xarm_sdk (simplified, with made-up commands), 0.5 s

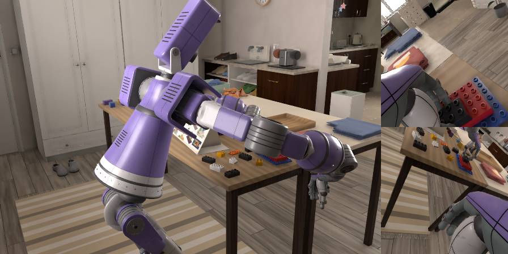R 398 -445 889, 0 0 -100, 47 88 0, 44, tips 14 17 125, 24 76 125, 7 76 125, -10 41 66. L 656 60 855, 2 -1 -100, -99 15 -2, 26, tips 15 -26 124, 24 -67 125, 6 -67 125, -10 -43 56. Base. Camera -496 -1152 1498, 47 83 -30, 86 -50 -3
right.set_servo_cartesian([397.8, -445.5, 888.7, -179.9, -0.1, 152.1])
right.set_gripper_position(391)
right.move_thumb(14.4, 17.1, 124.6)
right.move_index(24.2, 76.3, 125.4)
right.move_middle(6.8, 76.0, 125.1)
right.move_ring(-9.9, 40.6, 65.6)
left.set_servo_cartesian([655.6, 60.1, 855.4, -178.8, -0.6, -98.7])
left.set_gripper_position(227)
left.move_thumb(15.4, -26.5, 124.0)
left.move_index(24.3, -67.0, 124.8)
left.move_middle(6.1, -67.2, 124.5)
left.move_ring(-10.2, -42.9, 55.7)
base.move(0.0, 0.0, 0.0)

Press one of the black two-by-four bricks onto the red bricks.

right.set_servo_cartesian([397.5, -445.3, 888.7, -179.9, -0.1, 152.1])
right.move_thumb(14.6, 16.4, 124.6)
right.move_index(24.2, 76.4, 125.4)
right.move_middle(6.7, 76.1, 125.1)
right.move_ring(-9.9, 41.2, 64.9)
left.set_servo_cartesian([655.4, 59.8, 846.0, -178.7, -0.5, -98.7])
left.set_gripper_position(95)
left.move_thumb(18.9, -56.5, 112.9)
left.move_index(22.3, -52.9, 120.1)
left.move_middle(5.7, -52.9, 118.9)
left.move_ring(-10.2, -42.9, 55.6)
base.move(0.1, 0.2, 0.0)
